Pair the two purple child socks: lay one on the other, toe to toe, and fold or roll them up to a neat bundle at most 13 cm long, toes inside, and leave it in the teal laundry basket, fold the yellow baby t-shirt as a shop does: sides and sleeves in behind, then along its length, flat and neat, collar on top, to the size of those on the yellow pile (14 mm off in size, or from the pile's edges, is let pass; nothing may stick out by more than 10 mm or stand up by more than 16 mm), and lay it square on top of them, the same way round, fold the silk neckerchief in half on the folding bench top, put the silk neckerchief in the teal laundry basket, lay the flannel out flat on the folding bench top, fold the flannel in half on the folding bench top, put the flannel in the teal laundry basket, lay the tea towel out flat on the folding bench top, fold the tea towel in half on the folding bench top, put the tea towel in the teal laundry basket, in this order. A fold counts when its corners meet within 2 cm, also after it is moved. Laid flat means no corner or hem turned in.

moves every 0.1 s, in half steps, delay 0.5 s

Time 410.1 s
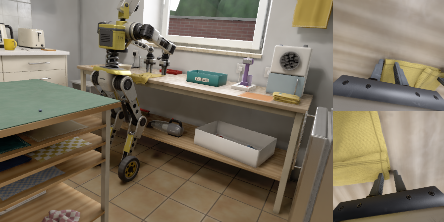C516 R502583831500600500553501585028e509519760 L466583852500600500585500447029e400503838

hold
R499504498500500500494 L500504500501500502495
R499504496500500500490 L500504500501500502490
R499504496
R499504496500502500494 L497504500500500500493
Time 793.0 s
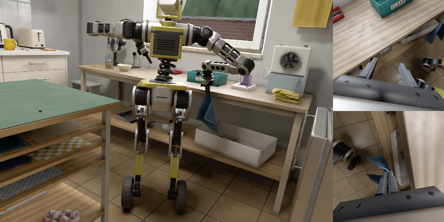C516 R578590685516597521556474578003e615536621 L476546728555576535526525407060e382497675

R439458539503496497500e452526585 L509550474498500479500
R445458534504496499500e494482607 L508540475497500481500
R452460530504496499500e522440628 L507536478499500483500
R455458530503498497500e520422635 L509536477500500484500
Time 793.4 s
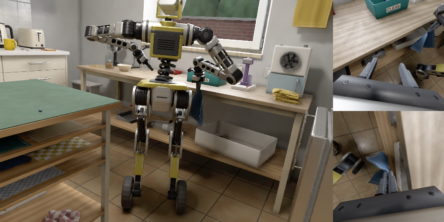C516 R562585695514597520554476580003e603551637 L479560722567567533530516406060e381504671

R452456530503498497500e500420626 L507536478498500486500
R449450533505498496500e482418618 L509536477499500483500
R446442535505498496500e464416609 L509538477499500483500
R449442533505498496500e458420593 L508536475500500484500
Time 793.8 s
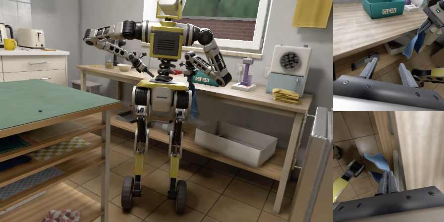C516 R548575704515596525551471581003e600549660 L481571715578555531532508406060e381509669

R454448529505496496500e459430572 L506530476500500487500
R464460523e466448547 L503522482499500490500
R476472515504498499500e476466528 L504514489499500493500e506514498
R488486508e489480515 L503510495499500496500
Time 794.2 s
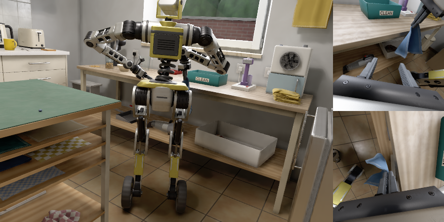C516 R539566710518594528549467581003e596531686 L483578711583546531533504406060e383512671

hold
hold
hold
hold
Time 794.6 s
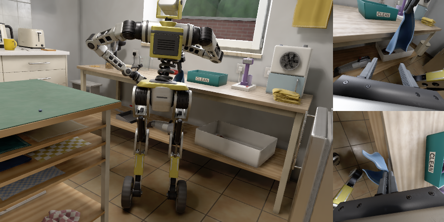C516 R530556716520593530547464580003e589520697 L484584707587539531533501406060e384516672

hold
hold
hold
hold
